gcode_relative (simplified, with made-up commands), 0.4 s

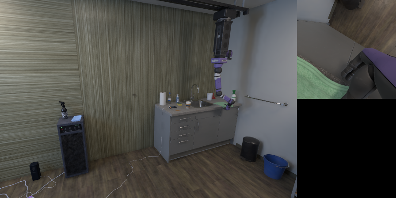R 333 42 -20, 22 93 -28, 3 -30 -95, 48, tips 12 -8 122, 21 55 121, 4 55 123, -13 56 119, -27 57 107. Base. Camera -1938 -1733 772, 38 89 -24, 92 -39 0

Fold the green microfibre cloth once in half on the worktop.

G91 G1 X1.9 Y8.5 Z2.0 A0.0 B0.0 C0.0 S47.4
M100 (little) -0.1 1.3 0.0
